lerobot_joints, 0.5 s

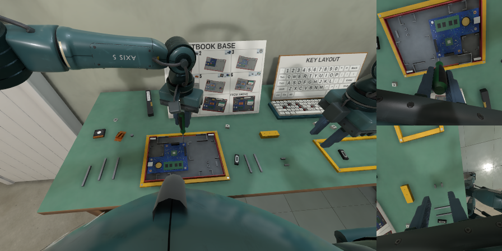R joints 82 91 -75 124 -86 96 -57, 325 -393 975, 0 0 -100, -100 0 0, 34. L joints 103 11 -103 91 -77 79 -128, 435 -16 954, 0 -1 -100, 42 91 -1, 22. Torso joints 373. Base. Head -5 48. Camera 108 -7 1299, 67 -6 -74, -9 -100 0
{"right_j1.pos": 82.5, "right_j2.pos": 91.2, "right_j3.pos": -75.3, "right_j4.pos": 124.1, "right_j5.pos": -85.9, "right_j6.pos": 95.6, "right_j7.pos": -57.1, "right_grip.pos": 31, "left_j1.pos": 102.8, "left_j2.pos": 11.1, "left_j3.pos": -102.8, "left_j4.pos": 91.1, "left_j5.pos": -77.4, "left_j6.pos": 79.2, "left_j7.pos": -127.7, "left_grip.pos": 20, "t1.pos": 372.6, "forward.pos": 0.0, "left.pos": 0.0, "turn_left.pos": 0.0, "pan.pos": -4.9, "tilt.pos": 47.9}

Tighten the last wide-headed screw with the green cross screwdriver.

{"right_j1.pos": 82.5, "right_j2.pos": 91.2, "right_j3.pos": -75.3, "right_j4.pos": 124.1, "right_j5.pos": -85.9, "right_j6.pos": 95.7, "right_j7.pos": -57.1, "right_grip.pos": 31, "left_j1.pos": 106.1, "left_j2.pos": 10.6, "left_j3.pos": -106.2, "left_j4.pos": 91.5, "left_j5.pos": -74.4, "left_j6.pos": 76.7, "left_j7.pos": -78.5, "left_grip.pos": 0, "t1.pos": 372.5, "forward.pos": -0.1, "left.pos": -0.1, "turn_left.pos": 0.0, "pan.pos": -4.8, "tilt.pos": 47.9}
